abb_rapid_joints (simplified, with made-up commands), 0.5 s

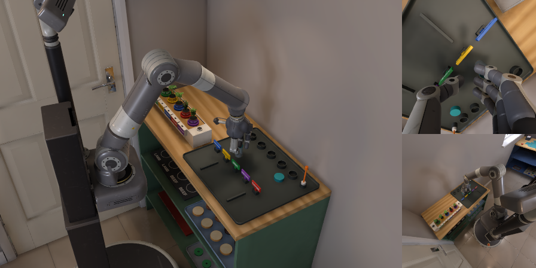R joints 15 25 22 109 -20 47 -50, 600 50 95, 12 8 -99, 66 74 14, 19, tips 0 -22 176, 30 20 178, 0 20 178, -30 20 178. Torso joints 741. Base. Camera -47 -1231 1309, 27 73 -62, 94 -35 0
MoveAbsJ [14.9,24.9,21.9,109.1,-20.3,47.0,-50.3], v10, fine, tool0;
g_MoveTo 18.8;
Set_thumb [0.0,-22.0,175.9];
Set_index [30.3,19.7,178.0];
Set_middle [0.0,20.1,178.0];
Set_ring [-30.3,20.4,178.5];
Set_torso [741.0];
Set_base [0.0,0.0,0.0];

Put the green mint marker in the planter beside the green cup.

MoveAbsJ [14.7,19.6,17.5,116.4,-14.0,38.6,-32.6], v80, fine, tool0;
g_MoveTo 19.3;
Set_thumb [0.0,-22.2,176.1];
Set_index [30.3,20.1,178.0];
Set_middle [0.0,20.7,178.0];
Set_ring [-30.3,20.2,178.6];
